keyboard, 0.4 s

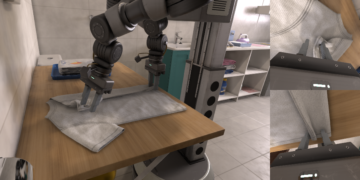R 102 293 793, 0 100 0, -41 0 91, 40. L -152 288 552, -33 94 -8, -78 -22 59, 40. Base. Camera 318, 2 37 93, 100 -5 0

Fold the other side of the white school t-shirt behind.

R> s1 L> d1 s1
